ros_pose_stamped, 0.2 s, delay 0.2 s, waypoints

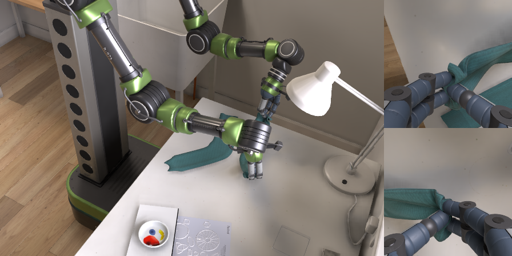R 651 -181 214, 19 5 -98, 50 -86 5, 0, tips 0 -7 145, 12 3 146, -12 4 148. L 585 96 215, 3 -6 -100, -31 -95 5, 0, tips 0 7 146, 12 -5 147, -12 -5 147. Base. Camera 820 -1005 1191, -31 64 -70, 88 47 5
right_pose: {position: {x: 0.6511, y: -0.1815, z: 0.2144}, orientation: {x: 0.960, y: 0.261, z: 0.097, w: 0.000}}
right_gripper: {position: 0.0000}
right_thumb: {thumb_x: 0.0000, thumb_y: -0.0073, thumb_z: 0.1451}
right_index: {index_x: 0.0115, index_y: 0.0028, index_z: 0.1462}
right_middle: {middle_x: -0.0115, middle_y: 0.0040, middle_z: 0.1475}
left_pose: {position: {x: 0.5846, y: 0.0962, z: 0.2146}, orientation: {x: 0.987, y: -0.158, z: 0.019, w: 0.028}}
left_gripper: {position: 0.0000}
left_thumb: {thumb_x: 0.0000, thumb_y: 0.0073, thumb_z: 0.1455}
left_index: {index_x: 0.0115, index_y: -0.0047, index_z: 0.1475}
left_middle: {middle_x: -0.0115, middle_y: -0.0047, middle_z: 0.1473}
base: {forward: 0.0000, left: 0.0000, turn_left: 0.000}

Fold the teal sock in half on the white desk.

right_pose: {position: {x: 0.6223, y: -0.1830, z: 0.2385}, orientation: {x: 0.903, y: 0.319, z: 0.275, w: -0.087}}
right_gripper: {position: 0.0002}
right_thumb: {thumb_x: 0.0000, thumb_y: 0.0154, thumb_z: 0.1324}
right_index: {index_x: 0.0115, index_y: -0.0135, index_z: 0.1376}
right_middle: {middle_x: -0.0115, middle_y: -0.0159, middle_z: 0.1374}
left_pose: {position: {x: 0.5833, y: 0.0833, z: 0.2392}, orientation: {x: 0.927, y: -0.296, z: 0.167, w: 0.161}}
left_gripper: {position: 0.0006}
left_thumb: {thumb_x: 0.0000, thumb_y: -0.0156, thumb_z: 0.1320}
left_index: {index_x: 0.0115, index_y: 0.0151, index_z: 0.1367}
left_middle: {middle_x: -0.0115, middle_y: 0.0143, middle_z: 0.1367}
base: {forward: -0.0001, left: 0.0000, turn_left: 0.001}
